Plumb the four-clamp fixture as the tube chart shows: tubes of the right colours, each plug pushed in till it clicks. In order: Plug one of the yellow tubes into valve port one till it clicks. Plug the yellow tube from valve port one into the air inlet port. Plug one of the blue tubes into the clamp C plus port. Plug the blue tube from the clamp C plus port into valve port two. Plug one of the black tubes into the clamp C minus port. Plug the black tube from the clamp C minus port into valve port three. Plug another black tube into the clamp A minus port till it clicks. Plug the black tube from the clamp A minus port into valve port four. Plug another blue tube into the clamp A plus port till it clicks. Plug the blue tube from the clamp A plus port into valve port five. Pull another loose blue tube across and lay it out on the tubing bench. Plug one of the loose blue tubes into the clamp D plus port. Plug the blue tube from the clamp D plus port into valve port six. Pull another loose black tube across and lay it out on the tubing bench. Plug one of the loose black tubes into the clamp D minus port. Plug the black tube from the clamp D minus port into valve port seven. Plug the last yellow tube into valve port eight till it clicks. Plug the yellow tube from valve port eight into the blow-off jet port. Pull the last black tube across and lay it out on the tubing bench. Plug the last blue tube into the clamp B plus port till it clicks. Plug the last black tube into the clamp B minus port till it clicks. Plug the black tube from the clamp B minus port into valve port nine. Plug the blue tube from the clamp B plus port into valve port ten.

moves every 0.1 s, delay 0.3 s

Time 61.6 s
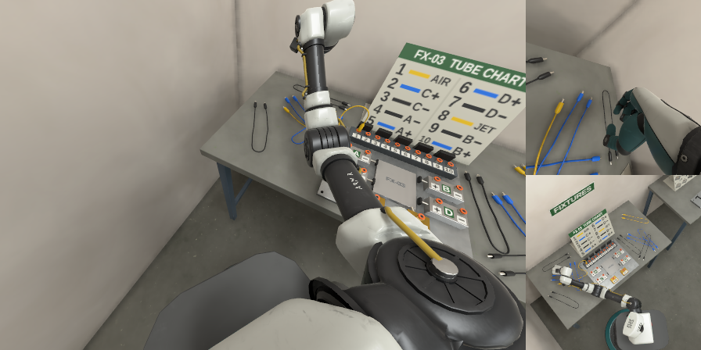C557 R552578416529595509472500596011t518529607i517565608m507543574r490540566l479539559e544574323 E473548

B469457529
B469457530
B470459529
B470460528
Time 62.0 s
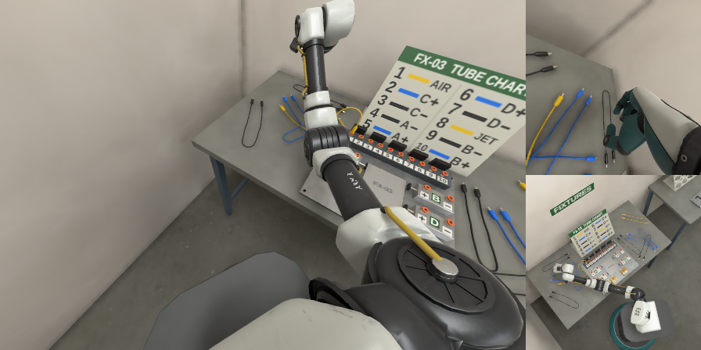C557 R552578416530595509472500596011t518529607i517565608m507543574r490540566l479539559e546574323 E473548

B471462527
B472462526
B473463525
B475466524
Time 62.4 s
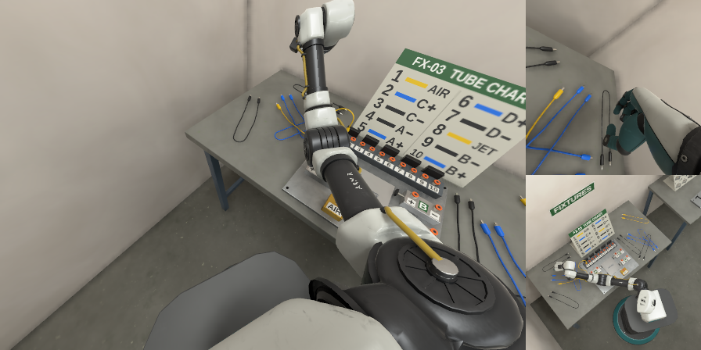C557 R551578416529595509472500596011t518529607i517565608m507543574r490540566l479539559e545574323 E473548

B476468523
B477470521
B478471520
B481473519
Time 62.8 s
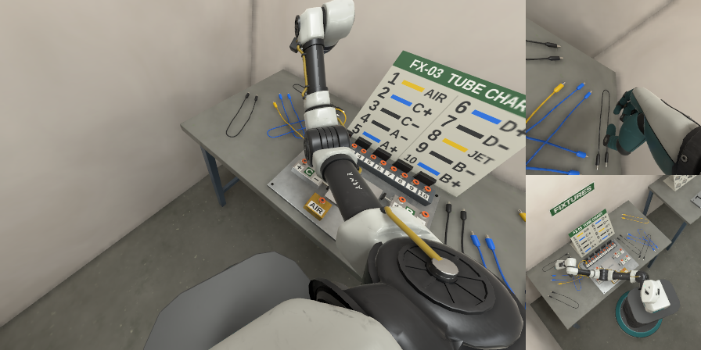C557 R551578416529595509472500596011t518529607i517565608m507543574r490540566l479539559e545574323 E473548

B482476517
B484479515
B485481514
B487483512
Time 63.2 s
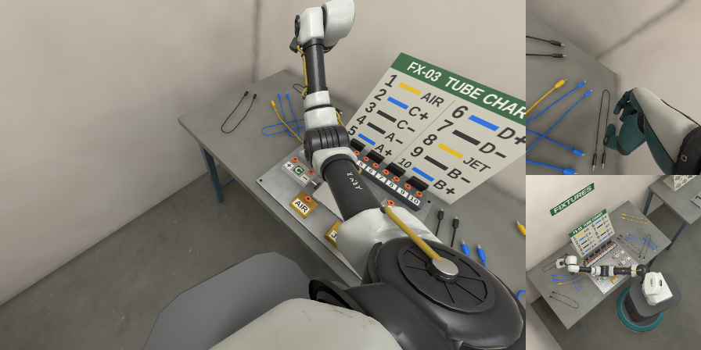C557 R551578416529595509472500596011t518529607i517565608m507543574r490540566l479539559e545574323 E473548

B489485510
B491488508
B493491506
B495494505
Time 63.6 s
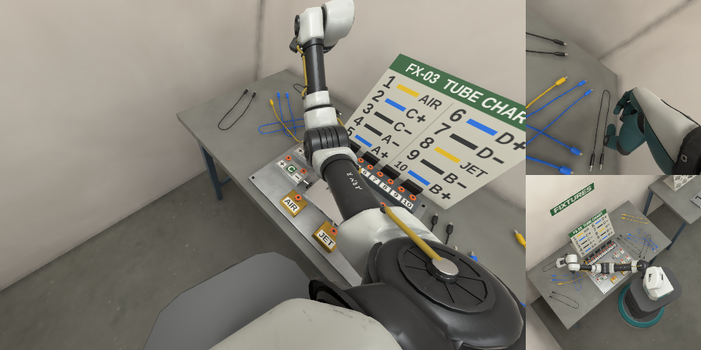C557 R551578416529595509472500596011t518529607i517565608m507543574r490540566l479539559e544574323 E473548

B497496503
hold
hold
hold
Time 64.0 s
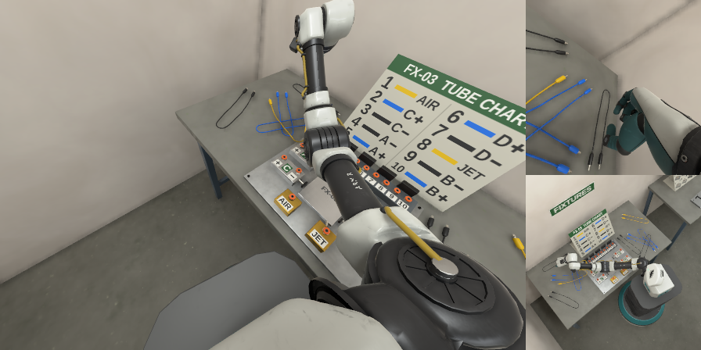C557 R551578416529595509472500596011t518529607i517565608m507543574r490540566l479539559e544574323 E473548

R494498500501495498500
R487498502502488496500
R479499504503481495500
R475500506504477494500
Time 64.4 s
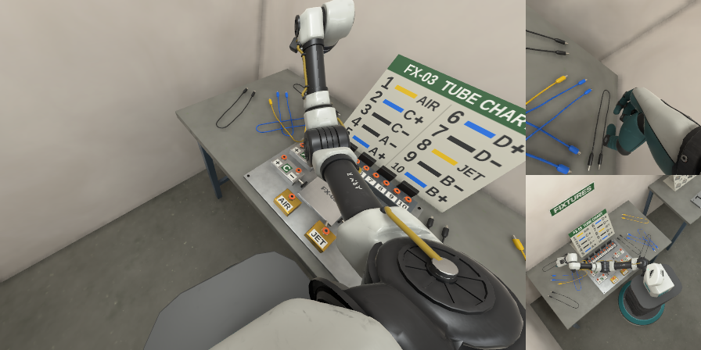C557 R551578416529595509472500596011t518529607i517565608m507543574r490540566l479539559e544574323 E473548

R472501506505474493500
R471503506506472492500
R473506506506471493500
R475509506507471494500
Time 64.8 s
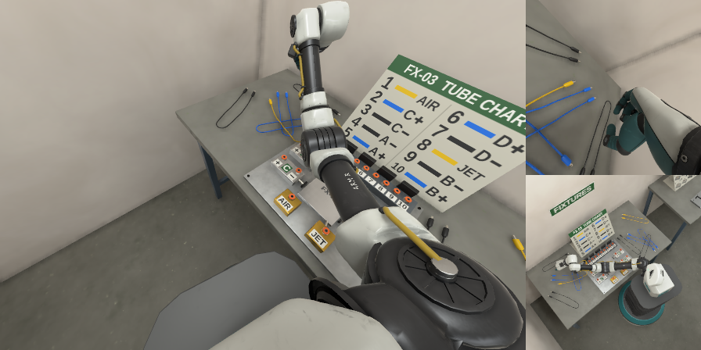C557 R543579419533592522446499584011t518529607i517565608m507543574r490540566l479539559e541575322 E473548

R476512505508472495500
R477516504509472496500
R480519504509472497500
R483522503509471498500
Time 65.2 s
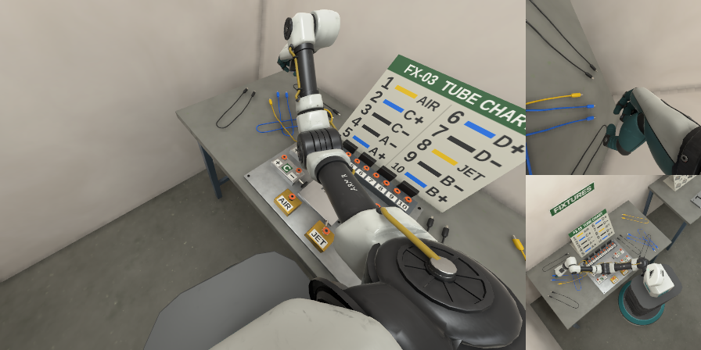C557 R533581423530587540420500560011t518529607i517565608m507543574r490540566l479539559e541576322 E473548

R485524502509471498500
R487525501509472499500
R490523501508475500500
R493519500507480501500
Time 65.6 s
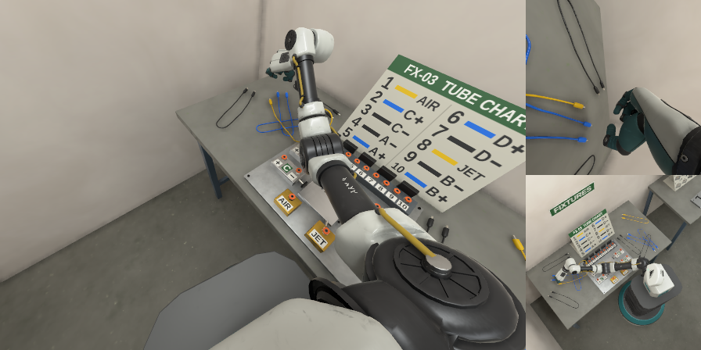C557 R524589426514579559403500523011t518529607i517565608m507543574r490540566l479539559e543579321 E473548

R495519499504488501500
R497519498
R498513498
R499506498
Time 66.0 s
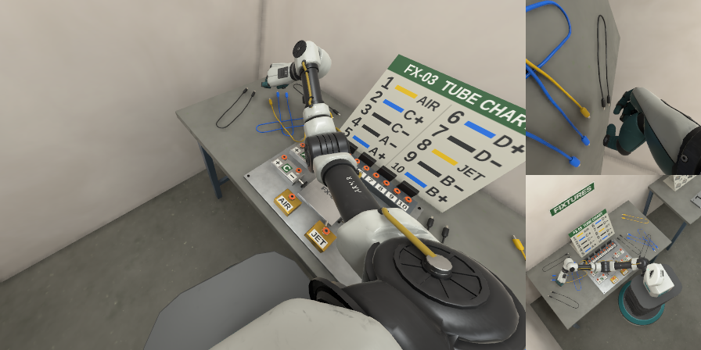C557 R518600427490571569401500486011t518529607i517565608m507543574r490540566l479539559e546577321 E473548

hold
R500499498
hold
hold
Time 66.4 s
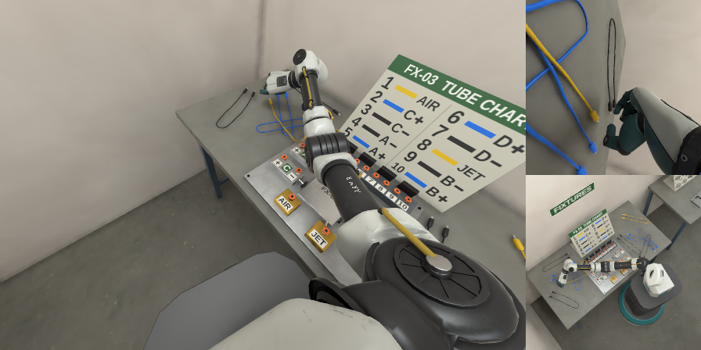C557 R518606427489571570401499485011t518529607i517565608m507543574r490540566l479539559e546578321 E473548

hold
R499504498
R499511498
R499516497500499500500
R499515497
R499512497
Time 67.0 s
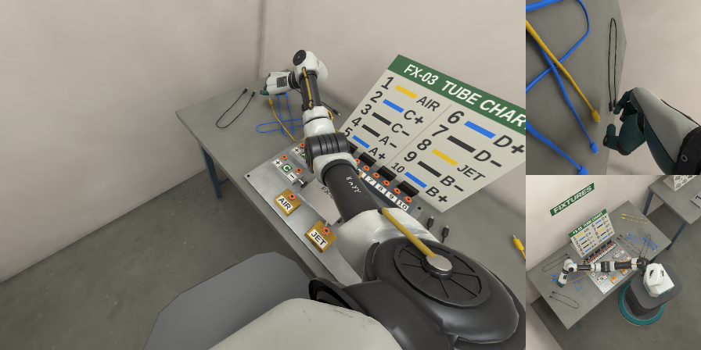C557 R518608428489571570401499485011t518529607i517565608m507543574r490540566l479539559e545578321 E473548

R500510497
R500509498
R500508498
R499503498
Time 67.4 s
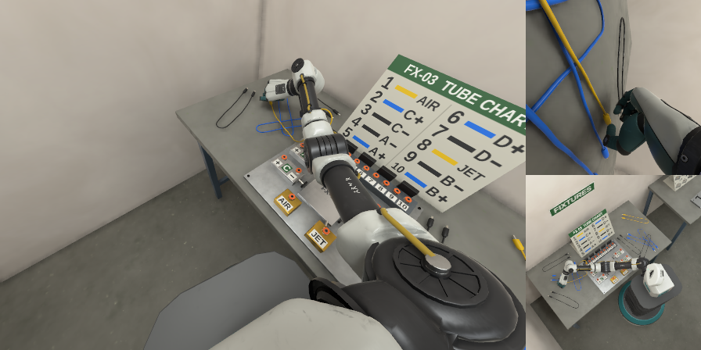C557 R518614427488571569401499484011t518529607i517565608m507543574r490540566l479539559e545579321 E473548

hold
hold
Rt501504500i501495500
hold
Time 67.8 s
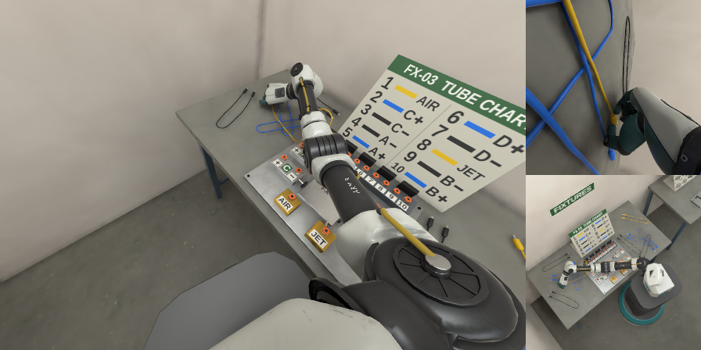C557 R518617428488571570401499484010t517529606i517565608m507543574r490540566l479539559e545579321 E473548

hold
Ri500495500
Rt500502500
Ri500496500
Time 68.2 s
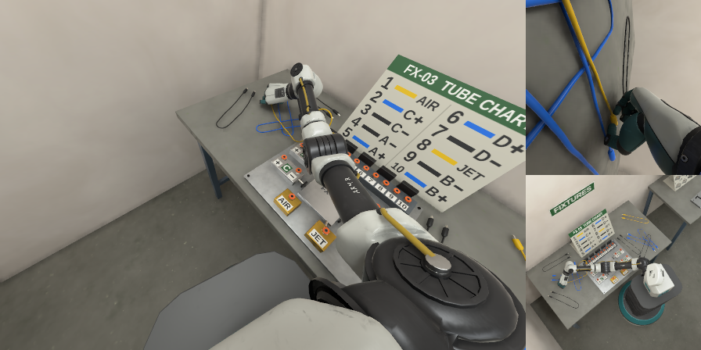C557 R518617428488571570401499484007t517531606i518562607m507543574r490540566l479539559e545579321 E473548

Rt501503500i501496500
Rt501503499i501496499
R501501498500500499500t502509495i502491495m500500497r500500497l500500498
Rt502515492i503485492
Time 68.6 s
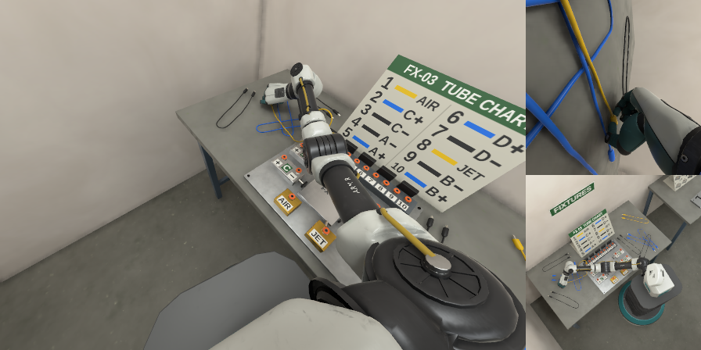C557 R517617428488571570401499484003t517533606i518559608m507543574r490540566l479539559e545579321 E473548

Rt502515492i503485491m500500497r500500497l501500497
Rm500500497r500500497
Rm500500497l501501498
Rm500500497r500500497l500501498
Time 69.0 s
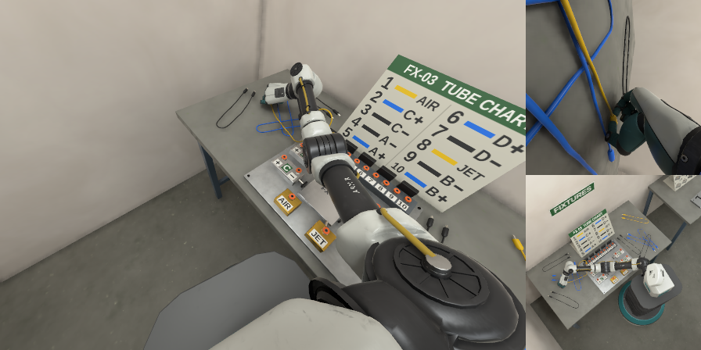C557 R517617428488571570401500484001t517534606i518558607m507544572r490540564l478540558e545578321 E473548

R501500497m500500497r500500497l500500498
R501497497i503484491m500500497l500500498
R501493498m500500497r500501497l500501498
R501488498i503485491m500500497l500501498
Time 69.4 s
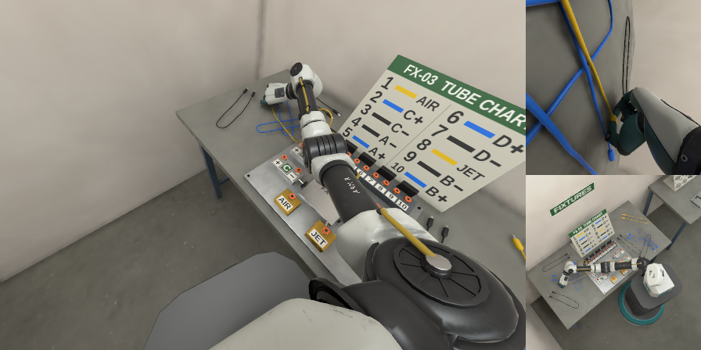C557 R517617428488571570401500484001t517535606i518558608m507544568r490540561l479540555e545578321 E473548

R500483498t501510495i501489494m500501498l500501498
R500482497t501507497i501493496m500501498r500501499
R499483497t501507496l500501499
R499489498r500502499
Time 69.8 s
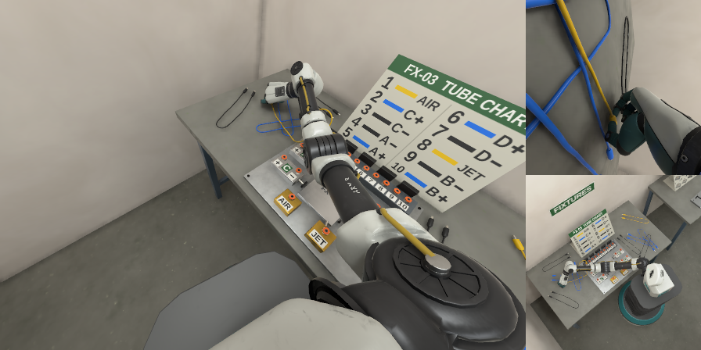C557 R518615427489571569401500484001t518535606i519558608m507544564r490541557l478541552e545579321 E473548

hold
hold
hold
R500485496500498501500
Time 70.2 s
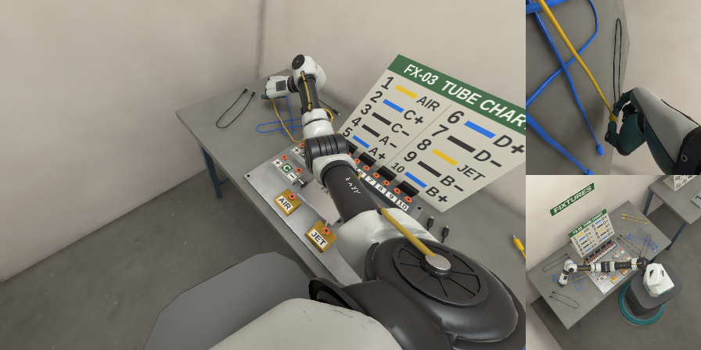C557 R518609427489571570401500484002t518534606i520558608m507545562r490542556l478542551e545579321 E473548

R500471493500495501500
R501454487499491501500i500492495
R502445480498488501500i500493496
R503439472497485501500i500492495
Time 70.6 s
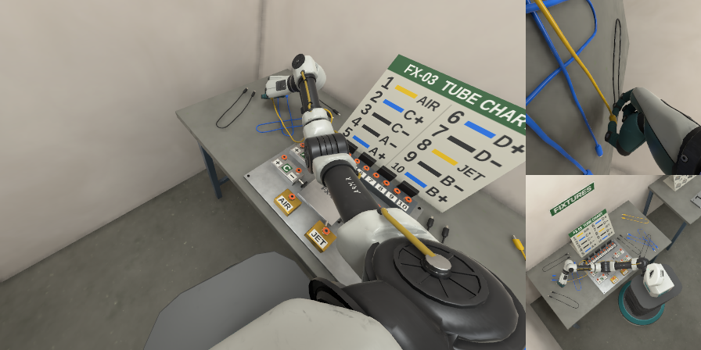C557 R518606427487571569402499482002t518534606i520558608m507545562r490543556l478542551e546577321 E473548

R503442464496483500500t501510495i502491495
R504452454493480499500t501511494i502489494
R505464445492477498500t501513493i503488493
R505477440496477499500t501514492i502486492
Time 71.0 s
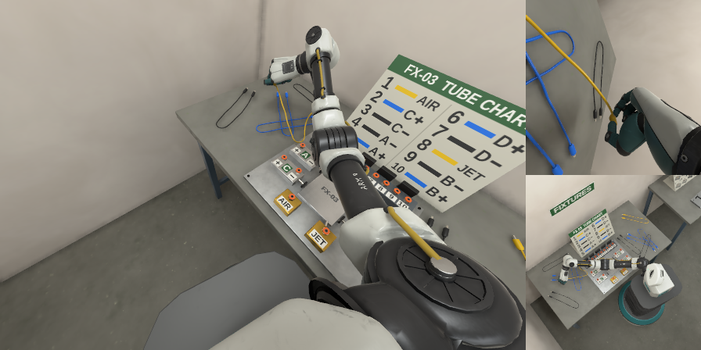C557 R518585418474572564406498465002t518534606i518557608m507545562r490543556l478542551e551571323 E473548

R505489437501478501500t501516491i501485490
R506496433503479501500i497487491
R506498432502479498500t504514493i499485490
R505498431501479496500
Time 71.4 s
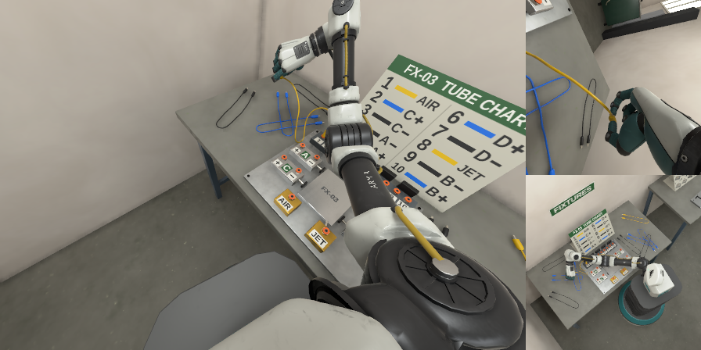C557 R519573399461577551419496442000t517535605i525556608m507545562r490543556l478542551e558572322 E473548

R504499431499480494500
R504499432494483493500
R504499433489487491500
R504499434483494488500
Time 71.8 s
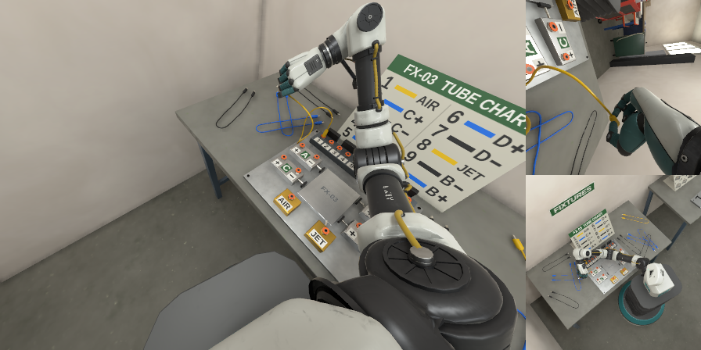C557 R521572369449576539441502419001t516535606i519557609m507545562r490543556l478542551e582577310 E473548

R504500436478500486500
R504502443475506485500
R504503452475511484500
R503505460476514484500
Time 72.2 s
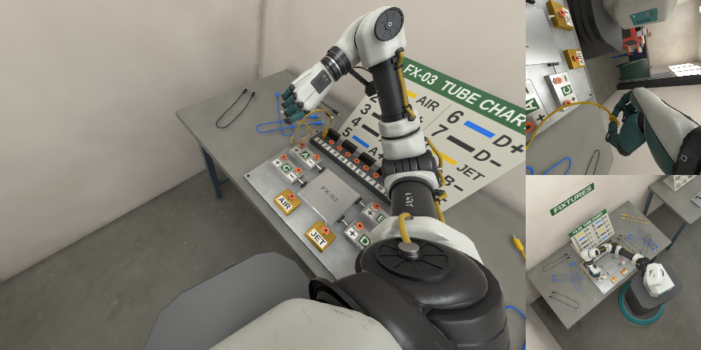C557 R523573341457588519452496412001t517535606i519557609m507545562r490543556l478542551e594571303 E473548

R502507467477516485500
R501509472477517485500t503514492i503486490
R501510476478518485500t503515492
R501511480479518485500t503511494i502489492
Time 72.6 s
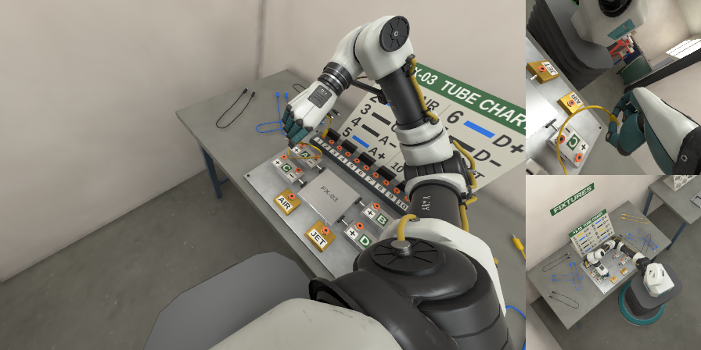C557 R525576322478597493437480425001t517535606i519557609m507545562r490543556l478542551e602566298 E473548

R502512482479518484500t502507497i502493495m500501500
R501512484480518484500
R501513486480518485500
R501514488479517485500i501493496
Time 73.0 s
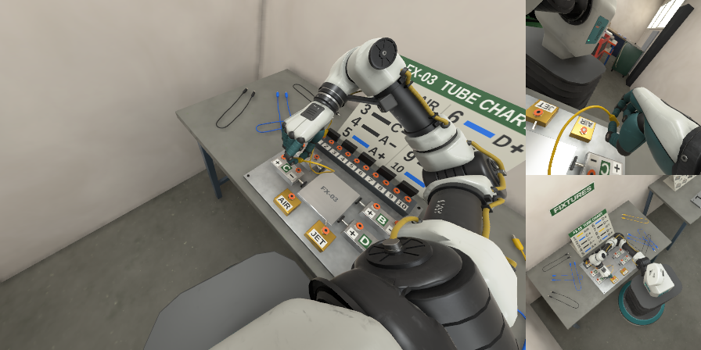C557 R527580313492595469418476448001t517534606i518557608m507545562r490543556l478542551e606563294 E473548

R501515490478516486500
R500516491481515487500
R500518492485513489500
R500520494492509492500t501508496
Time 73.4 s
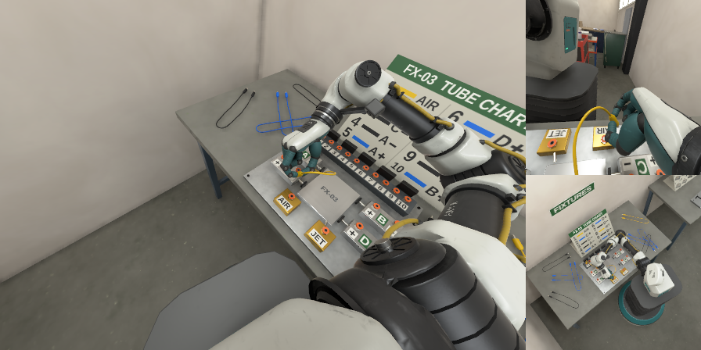C557 R528586306502580440403486479002t518534606i519557608m507546562r490543556l478542551e609558290 E473548

R500522497497506495500
R500516498500504497500
R499508499t500507497
R499502499501501499500
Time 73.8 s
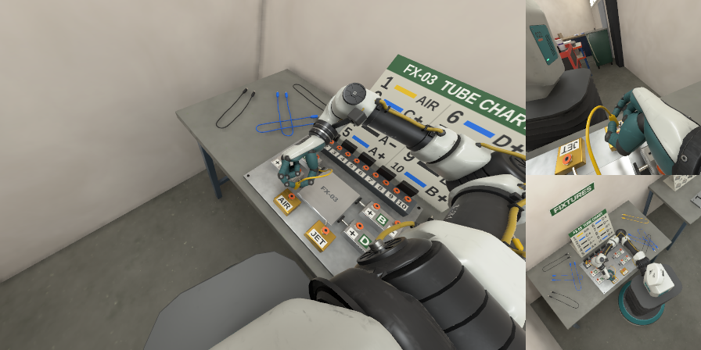C557 R528593303501567426400497496002t518534606i519557608m507546562r490543556l478542551e611557289 E473548

hold
Rt501507497
hold
hold
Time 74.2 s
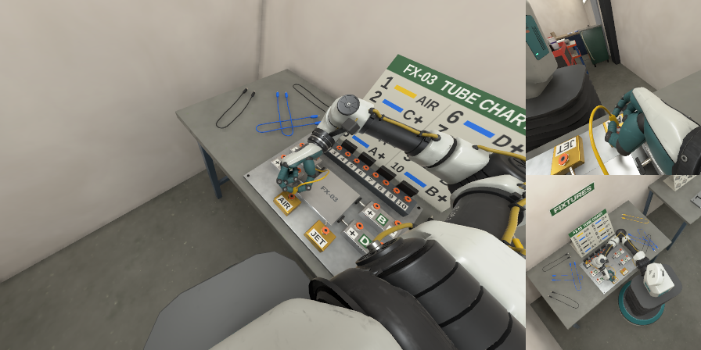C557 R528598302500567426400500500002t518534606i519557608m507546562r490543556l478542551e611556288 E473548

hold
hold
R499499500
hold
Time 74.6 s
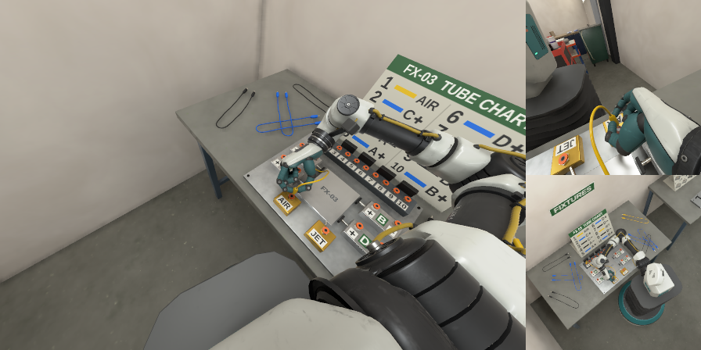C557 R528598303500567426400500500002t518534606i519557608m507546562r490543556l478542551e611556288 E473548

hold
hold
R499499499498500500500
R500500500495500501500
R500501500492500501500
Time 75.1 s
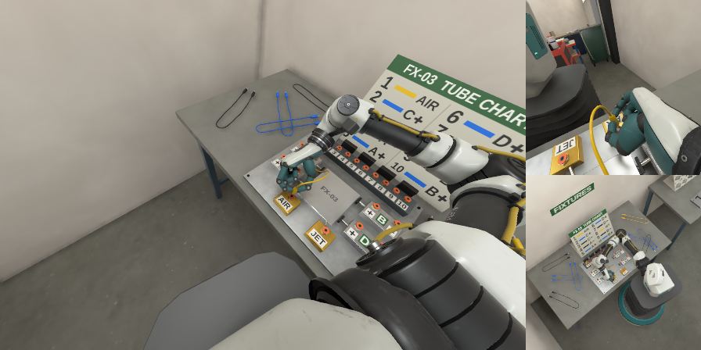C557 R528598303500567426400500500002t518534606i519557608m507546562r490543556l478542551e611557288 E473548

R500502500491500501500
R499502500491500501500
R499502500491500501500
R499503500493500501500
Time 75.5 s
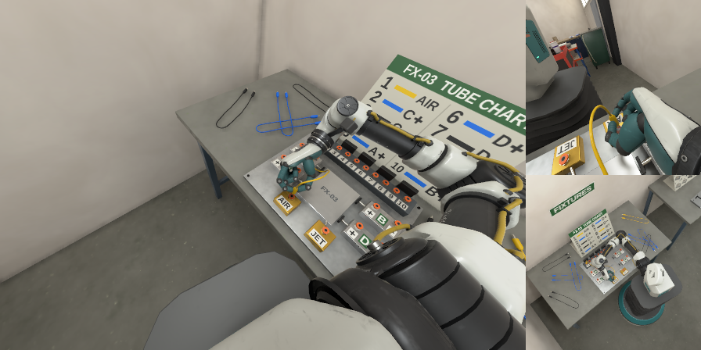C557 R528599303499561421400499500002t518534606i519557608m507546562r490543556l478542551e609567287 E473548

R500503499
R500502499
R499501498
hold
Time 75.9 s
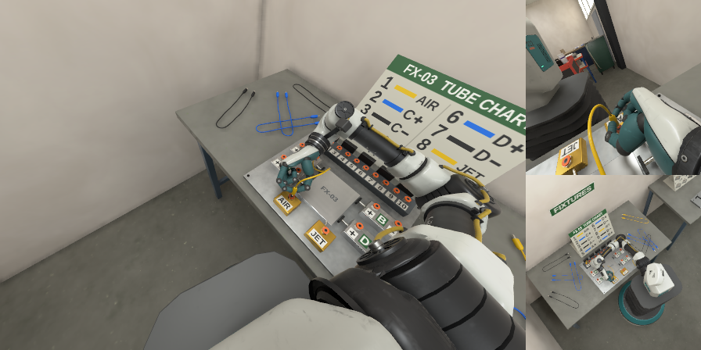C557 R528600303498552415400497501002t518534606i519557608m507546562r490543556l478542551e606574287 E473548

R500500499
hold
R500500500
R499500499
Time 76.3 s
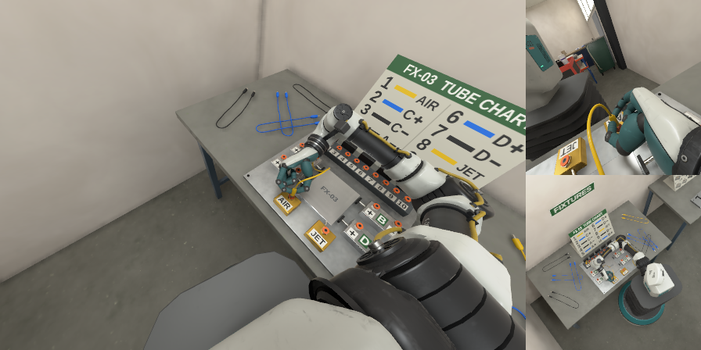C557 R528601303498552414400497501002t518534606i519557608m507546562r490543556l478542551e606576286 E473548

R499501499
R500502499t500509496i501491495
R500502499t500510495i502490494
R500502498t500512494i502489493
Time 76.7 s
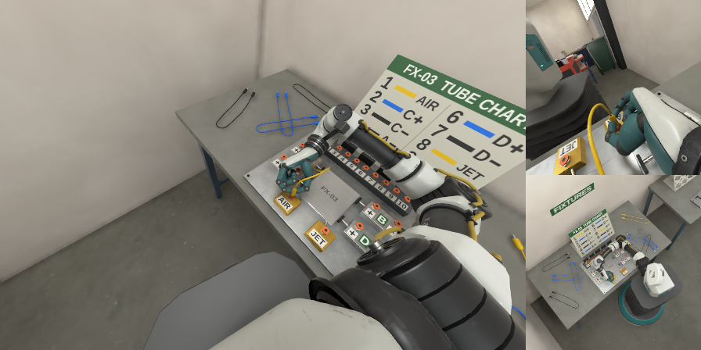C557 R528601303498552414400497501002t518534606i519557608m507546562r490543556l478542551e606577286 E473548

Rt501513493i503487492
Rt501515492i503486491
Rt501516492i503485491
hold
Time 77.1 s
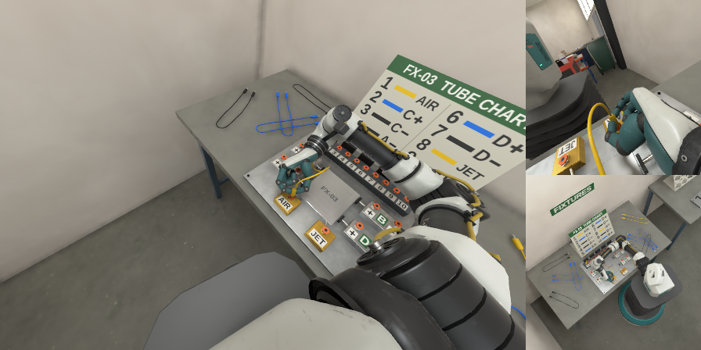C557 R528602303498552415400497501002t518534606i518557608m507546562r490543556l478542551e606577286 E473548

Rt501518490i503483489
R499500499t502521487i504480486
R499501499t502522486i504479485
R499503499i504478484
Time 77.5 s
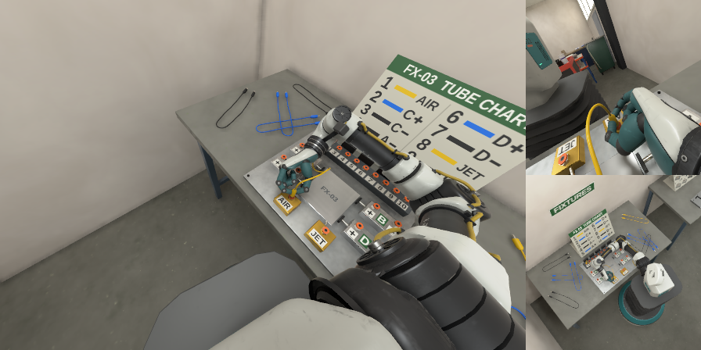C557 R528602303498552415400497501002t518535606i519557608m507546562r490543556l478542551e606577286 E473548

R500505499
R500506499
R500506499
R500506499
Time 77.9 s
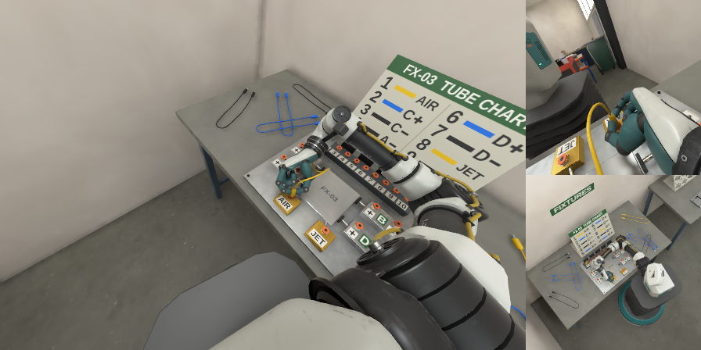C557 R528603304498552414400497501002t519534606i519557608m507546562r490543556l478542551e605578286 E473548

R500505500
hold
hold
R500499499t499519489i503482488
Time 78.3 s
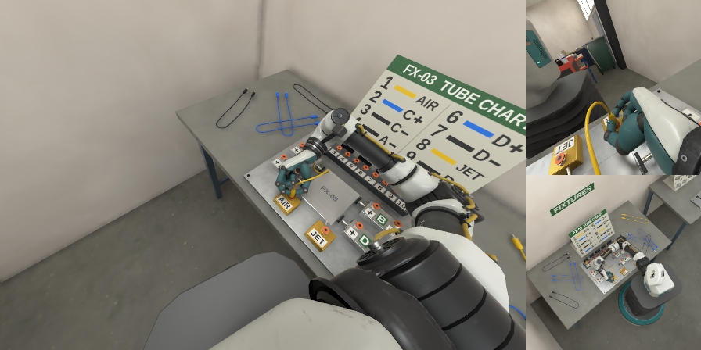C557 R528604304498552415400497501002t520535606i519557608m507546562r490543556l478542551e605580286 E473548

R500497499t499507496i501492496
R499496499t500499500i500501500
R499496499t501497500i500503500
Rt501495500i500505500
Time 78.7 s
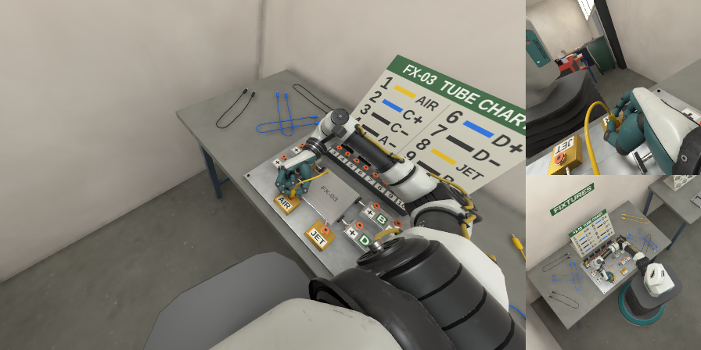C557 R528604304498552415400497501002t520535606i519557608m507546562r490543556l478542551e605580286 E473548

R499495499t500493501i499508499m500499505r500499502l500500502
R499488505t498495500i499506499m500498507r500498506l501498505
R500479513501500501500t498499500i499503500m500498507r500499505l501497505
R499470522505502503500m499499507r500499503l501498505
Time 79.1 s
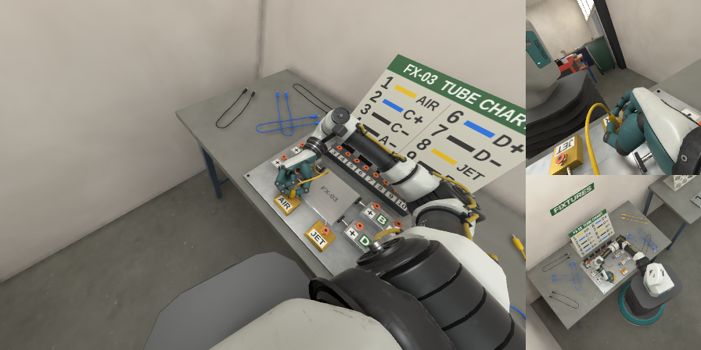C557 R528604303498552414400497501007t520531606i519561608m507546562r490543556l478542551e605579286 E473548

R497464530510505505500r500498503l500500503
R496462536517507507500r500498503l500500502
R495464540521509509500m500500502r500499503l500500502
R494469543524510509500
